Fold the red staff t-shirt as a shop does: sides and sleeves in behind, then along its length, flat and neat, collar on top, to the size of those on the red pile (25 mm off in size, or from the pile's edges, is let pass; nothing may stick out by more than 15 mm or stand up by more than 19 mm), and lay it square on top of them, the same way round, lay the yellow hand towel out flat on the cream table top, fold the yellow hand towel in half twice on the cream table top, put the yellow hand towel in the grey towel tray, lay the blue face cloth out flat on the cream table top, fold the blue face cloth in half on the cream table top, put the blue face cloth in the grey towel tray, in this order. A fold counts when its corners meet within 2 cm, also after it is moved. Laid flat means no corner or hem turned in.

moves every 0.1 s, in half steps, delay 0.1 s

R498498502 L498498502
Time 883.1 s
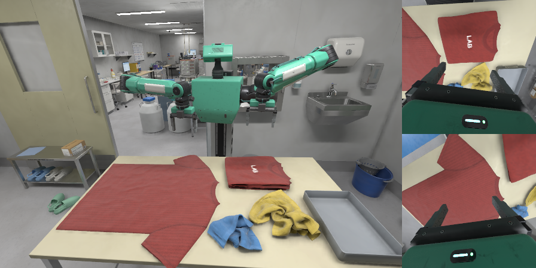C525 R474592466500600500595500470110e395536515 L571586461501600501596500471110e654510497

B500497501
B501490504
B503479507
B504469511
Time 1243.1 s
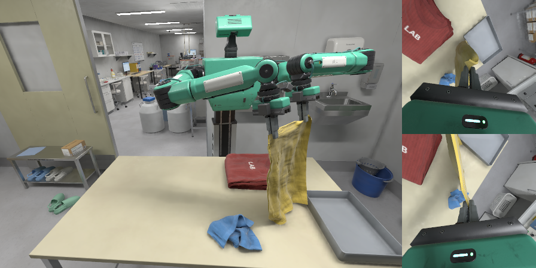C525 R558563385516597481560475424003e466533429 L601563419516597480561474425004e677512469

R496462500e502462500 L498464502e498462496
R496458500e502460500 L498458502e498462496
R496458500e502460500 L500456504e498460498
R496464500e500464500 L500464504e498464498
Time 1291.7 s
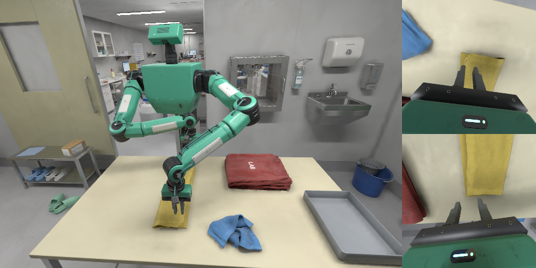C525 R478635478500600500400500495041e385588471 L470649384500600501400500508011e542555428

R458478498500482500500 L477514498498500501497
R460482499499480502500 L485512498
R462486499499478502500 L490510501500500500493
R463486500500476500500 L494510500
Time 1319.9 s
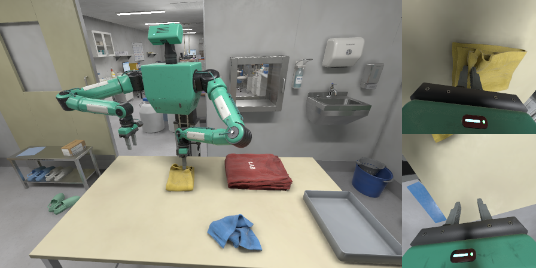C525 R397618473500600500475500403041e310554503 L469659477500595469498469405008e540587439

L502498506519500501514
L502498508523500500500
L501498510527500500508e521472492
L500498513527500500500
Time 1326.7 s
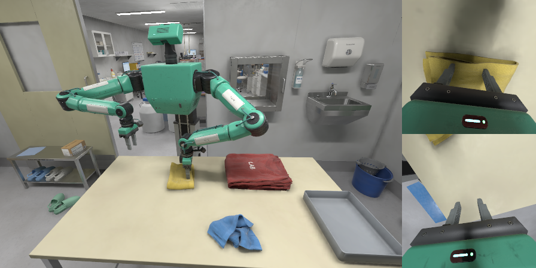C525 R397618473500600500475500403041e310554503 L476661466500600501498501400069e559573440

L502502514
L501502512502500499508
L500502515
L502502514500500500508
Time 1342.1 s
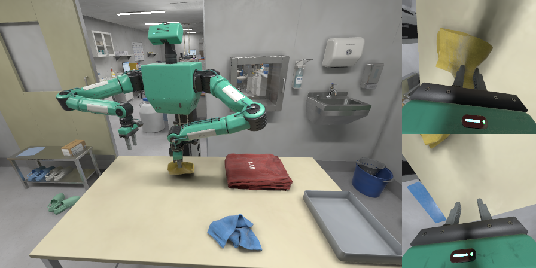C525 R397618473500600500475500403041e310554503 L466639460499597525506525403021e556563435

L500454508490500501500
L500454506492500500500
L501452504491500498500
L501454502491502498500
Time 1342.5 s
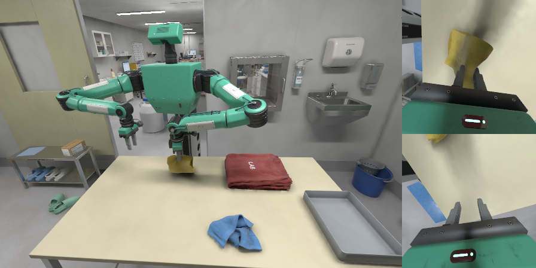C525 R397618473500600500475500403041e310554503 L466629461499598518506518402021e556559434

L502454499492502500500
L503452497494502500500
L507452496494504500500e501466496
L507454494494504500500
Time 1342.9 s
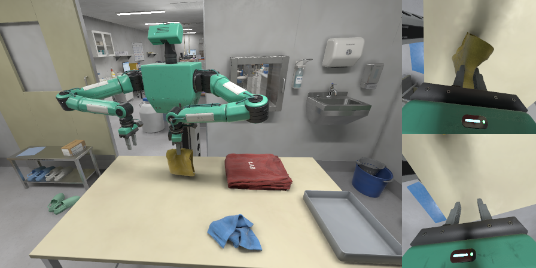C525 R397618473500600500475500403041e310554503 L466619460499599512505512401021e556554433

L507454494494502500500
L506454492494502500500
L507454490494502500500
L509454489494502500500
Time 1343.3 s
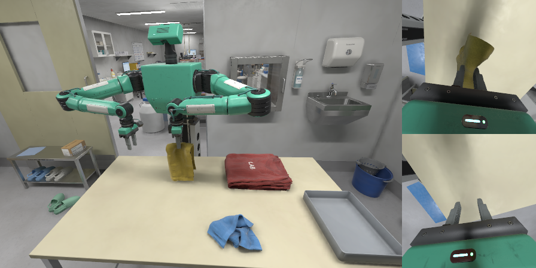C525 R397618473500600500475500403041e310554503 L468609458499600507502507400021e557547433

L509454489494502500500
L509456487494502500500
L509462487494502500500
L507468490496502499500
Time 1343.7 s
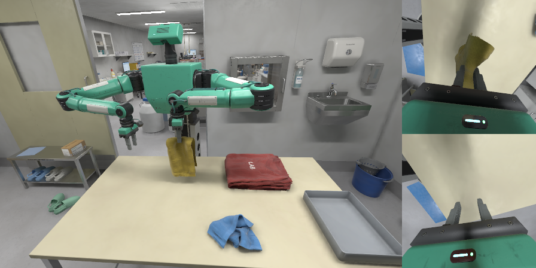C525 R397618473500600500475500403041e310554503 L470599455500600501500501400021e561540434

L504476493498502499500
L503486497
L502494499
L501496502498500501497
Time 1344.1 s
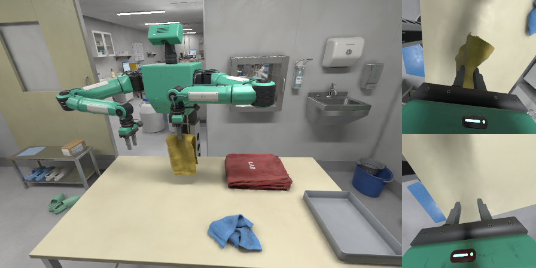C525 R397618473500600500475500403041e310554503 L471596453500600500499500400021e561538434

hold
L501498502500500500497
hold
L501500502500500500497
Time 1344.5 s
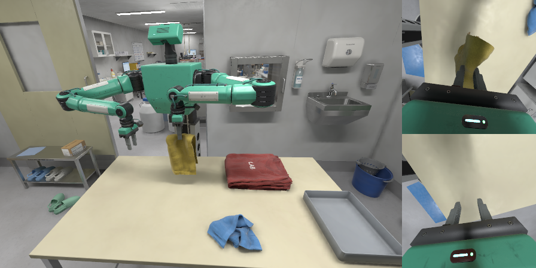C525 R397618473500600500475500403041e310554503 L471595453500600500499500400021e561538434

hold
hold
hold
hold
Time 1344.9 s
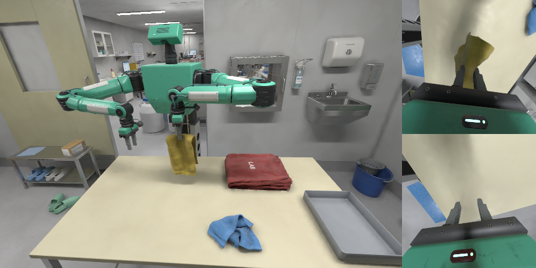C525 R397618473500600500475500403041e310554503 L471596453500600500499500400021e561538434

hold
hold
hold
hold
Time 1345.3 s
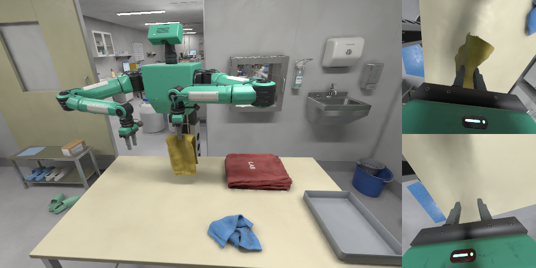C525 R397618473500600500475500403041e310554503 L471596453500600500499500400021e561538434

hold
hold
hold
B499504500
B498512499
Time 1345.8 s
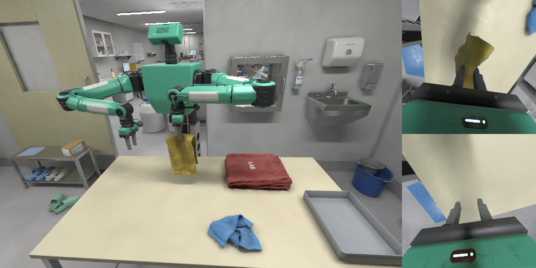C525 R397618473500600500475500403041e310554503 L471596453500600500499500400021e561538434

L503498503 B497521499
B496529499
L508498500500498500497 B494537499
L504498501 B493544499
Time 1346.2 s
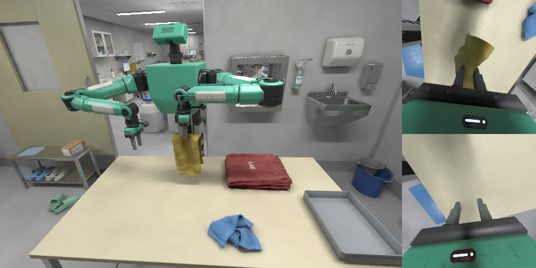C525 R407618472500600500475500403041e318554502 L480595452500600500499500400021e569538433

B493550498
B492556498
B491561498
B491563498
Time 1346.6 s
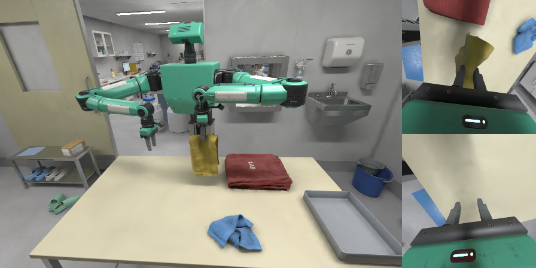C525 R429618469500600500474500403041e340554500 L503595448501600500499500400021e590538429

B490565498
B490568498
B490568498
B490568498
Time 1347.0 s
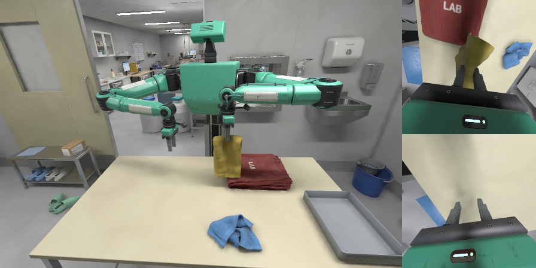C525 R459618465500600500473500404041e368554497 L532595444500600500498500400021e618538424

L501500502500500500497 B490566498
B491562498
L499498503500500500497 B491559498
B492554498
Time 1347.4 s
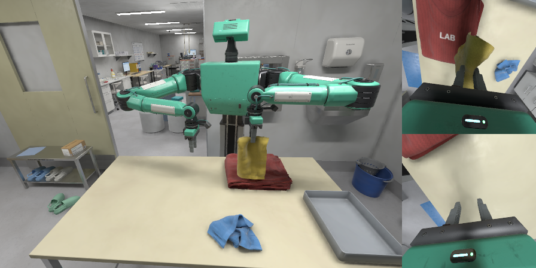C525 R487618461500600500473500404041e397554493 L560596439500600500498500400021e646538419

B493548499
L497498503500500500497 B493542499
B494535499
B496527499
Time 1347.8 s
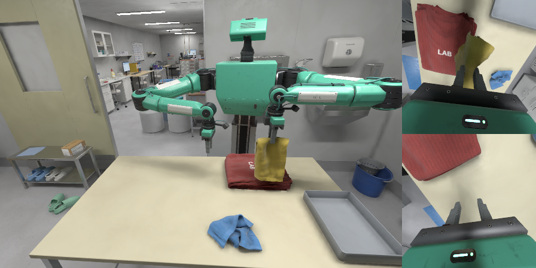C525 R509618458500600500472500404041e422554490 L582596436500600500497500400021e672538415

B498519499
L494498502499500498497 B499511500
hold
hold
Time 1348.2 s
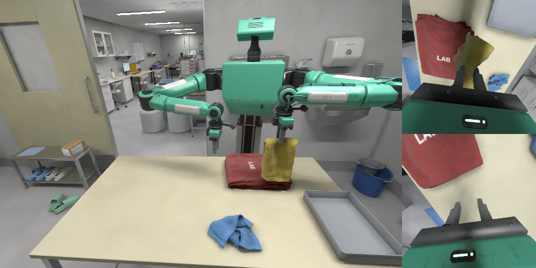C525 R514618457500600500472500404041e428554489 L587596434500600500497500400021e676538413

L497496505
hold
hold
hold
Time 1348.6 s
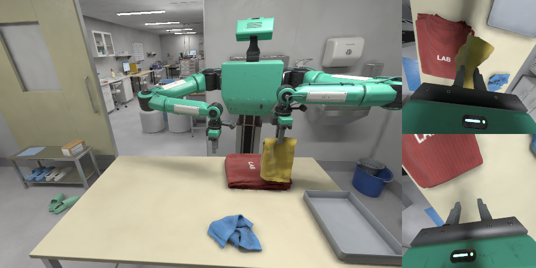C525 R514618457500600500472500404041e428554489 L587595435501600500497500400021e676538413

hold
hold
hold
hold
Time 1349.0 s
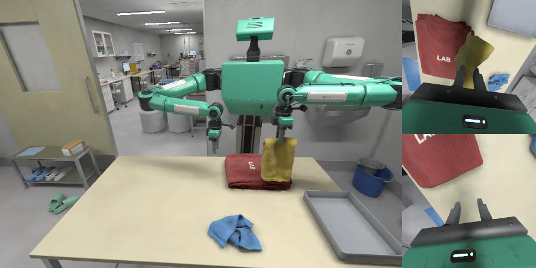C525 R514618457500600500472500404041e428554489 L587596435501600500497500400021e676538413

hold
hold
hold
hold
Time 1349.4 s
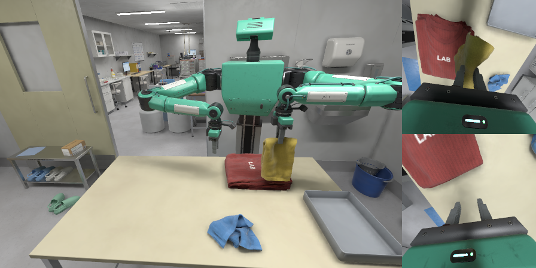C525 R514618457500600500472500404041e428554489 L587596435501600500497500400021e676538413

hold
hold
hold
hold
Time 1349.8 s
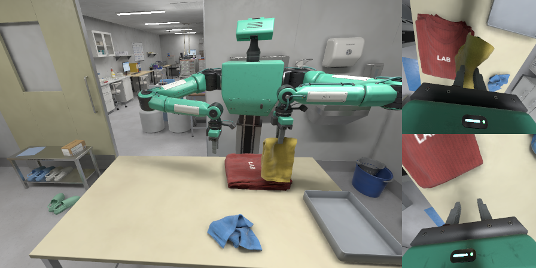C525 R514618457500600500472500404041e428554489 L587596435501600500497500400021e676538413

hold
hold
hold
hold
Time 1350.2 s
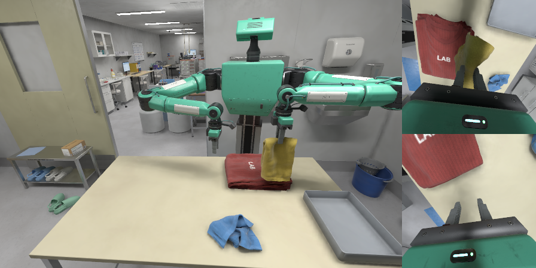C525 R514618457500600500472500404041e428554489 L587596435501600500497500400021e676538413

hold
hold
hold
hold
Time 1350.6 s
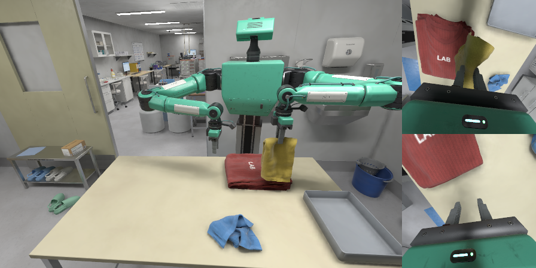C525 R514618457500600500472500404041e428554489 L587596435501600500497500400021e676538413

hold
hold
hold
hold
L510498499
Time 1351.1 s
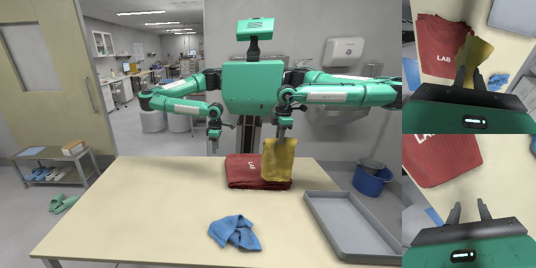C525 R514618457500600500472500404041e428554489 L587596435501600500497500400021e676538413

L522496495
L537494492
L551494488500502500500
L558496484
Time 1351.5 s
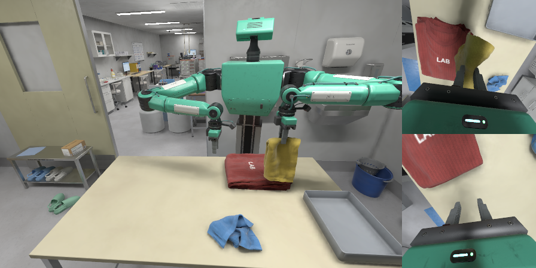C525 R514618457500600500472500404041e428554489 L593595433501600500497500400021e686538419

L560496483500500500497
L560496485
L559496487500502500497
L560498489
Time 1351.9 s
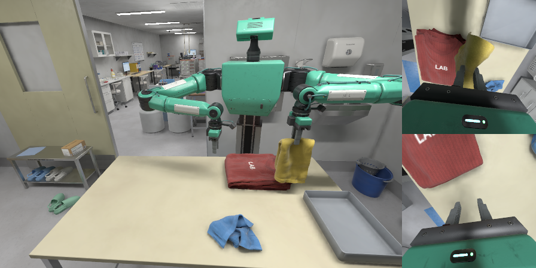C525 R514618457500600500472500404041e428554489 L604595430500600500496500400021e697538427

L560498489498502501497
L560498491
L559498494499500498497
L559500494
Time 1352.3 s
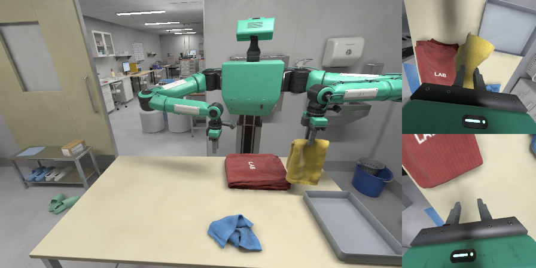C525 R514618457500600500472500404041e428554489 L617595427499600500494500400021e710539441

L559502494500502500497
L559504494
L560506496499500498497
L558506496499500498500
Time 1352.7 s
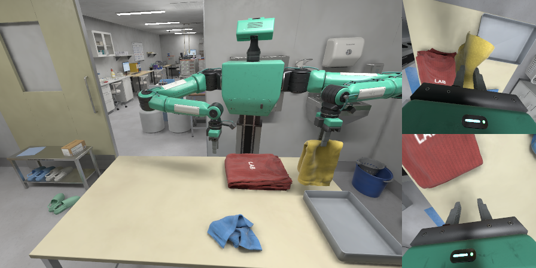C525 R514618457500600500472500404041e428554489 L631595425499600500493500400020e719539455

L553506496500502500497
L541504497
L527502500499500498497
L513500502
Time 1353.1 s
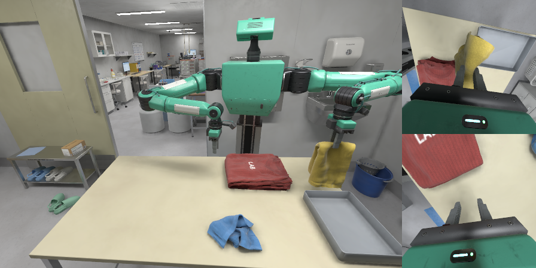C525 R514618457500600500472500404041e428554489 L642597424499600500492500400020e724538467

hold
hold
hold
hold
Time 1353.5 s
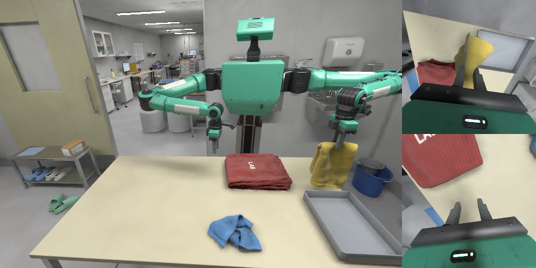C525 R514618457500600500472500404041e428554489 L644597424500600500492500400020e725538469

hold
hold
hold
hold
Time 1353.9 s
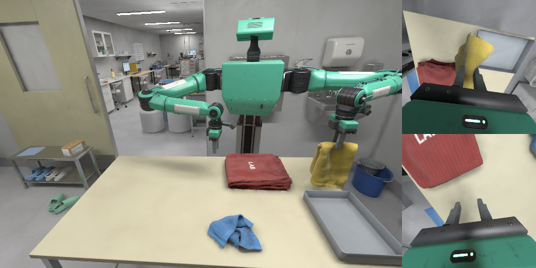C525 R514618457500600500472500404041e428554489 L644597424500600500492500400020e725538469

L499500504
L499502509
L500506515
L502510520
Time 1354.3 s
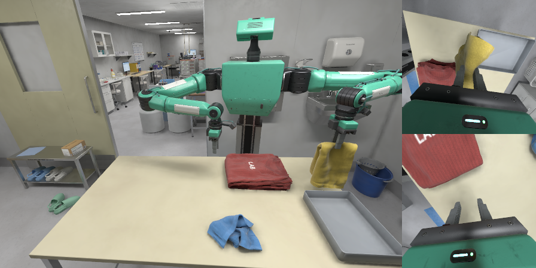C525 R514618457500600500472500404041e428554489 L644598425500600500492500400020e725538469

L504516526
L502522527499500503500
L502530520
L502534512502498499500
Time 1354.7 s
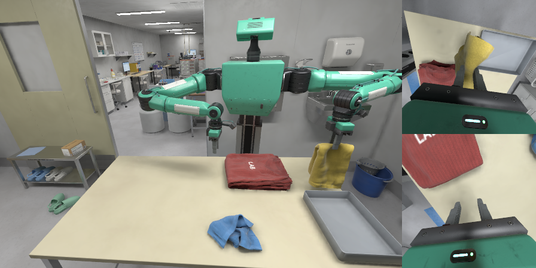C525 R514618457500600500472500404041e428554489 L645602429500600500492500400020e726538473

L499536504
L497536499502500499500
L498534494504500501500
L499532490506500500500
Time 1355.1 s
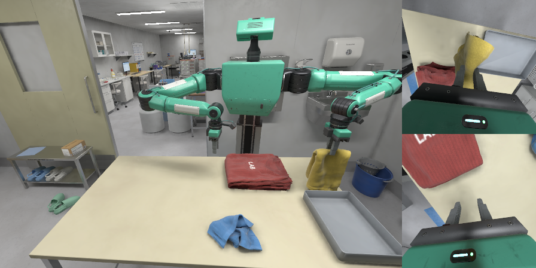C525 R514618457500600500472500404041e428554489 L645610430500600501493501400020e726539471

L496524482506500500497
L496516474506500500500
L496508468506500498497
L497504465504500499500
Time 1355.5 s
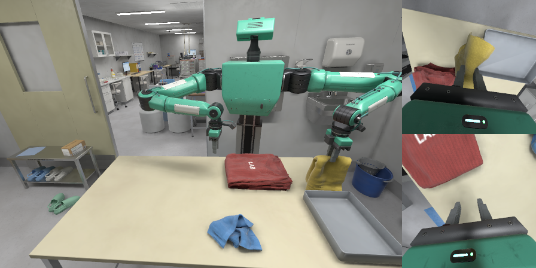C525 R514618457500600500472500404041e428554489 L645616425500600506493506400020e724540466

L495504466504500499497
L497504465504500499500e487502464
L497502465504500501497e483500468
L495502466e484500469
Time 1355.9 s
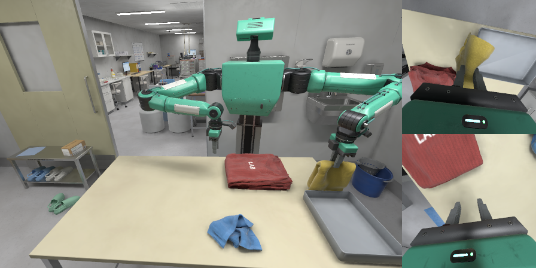C525 R514618457500600500472500404041e428554489 L644618417501599510493510401020e721541459

L496504468504498499497
L495502466504498499500
L497504465504500499497
L496506468504500499500
